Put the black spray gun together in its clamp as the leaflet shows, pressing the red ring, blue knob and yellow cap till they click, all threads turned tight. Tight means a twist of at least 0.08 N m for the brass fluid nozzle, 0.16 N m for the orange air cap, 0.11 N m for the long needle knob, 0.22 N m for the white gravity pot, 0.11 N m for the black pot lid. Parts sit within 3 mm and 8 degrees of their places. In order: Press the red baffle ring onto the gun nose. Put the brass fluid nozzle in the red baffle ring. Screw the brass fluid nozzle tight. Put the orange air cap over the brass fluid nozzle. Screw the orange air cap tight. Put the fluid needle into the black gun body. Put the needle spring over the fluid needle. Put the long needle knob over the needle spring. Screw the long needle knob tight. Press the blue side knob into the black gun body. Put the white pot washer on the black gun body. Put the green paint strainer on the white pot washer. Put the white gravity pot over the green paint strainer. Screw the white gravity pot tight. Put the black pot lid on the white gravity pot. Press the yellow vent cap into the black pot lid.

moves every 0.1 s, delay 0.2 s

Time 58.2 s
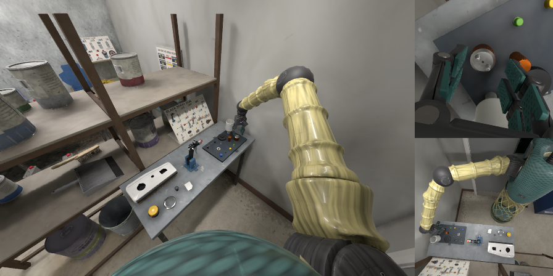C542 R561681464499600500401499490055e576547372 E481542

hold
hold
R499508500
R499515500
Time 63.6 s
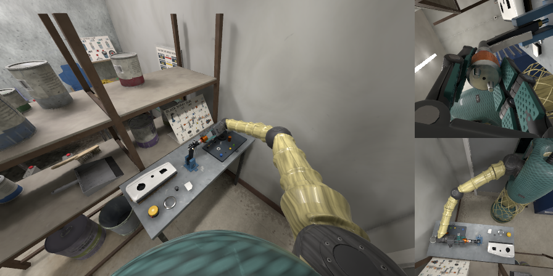C542 R495660424432499427544579458039e584610369 E481542

R490499490
R494499493
R497499497
hold
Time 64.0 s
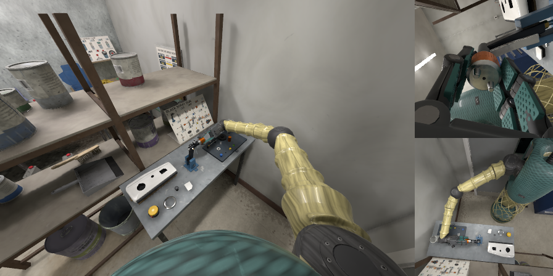C542 R491660420432499427545579458039e586610369 E481542

hold
R497499498485500483500
R497499498469500467500
R497499498462500460500
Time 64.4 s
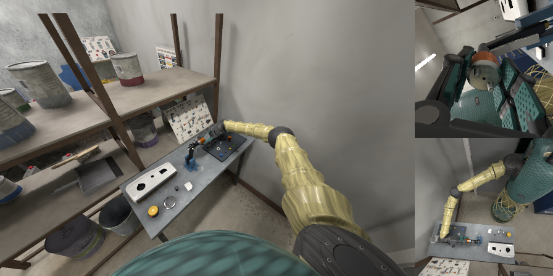C542 R491660420432499427551571452039e585608369 E481542

R497499498462500459500
R497500498462500459500
R497500498462500459500e493486505
R497500498462499459500
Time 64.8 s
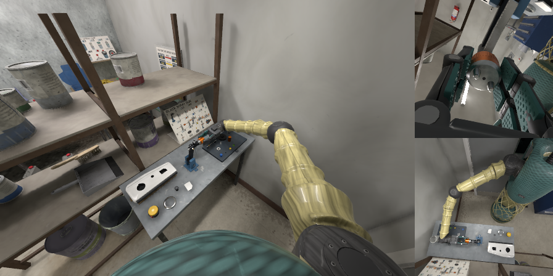C542 R491660420431499427573497431039e583602371 E481542

R497500498462499459500
R497500498461499458500
R497500498461499459500
R497500498462499459500
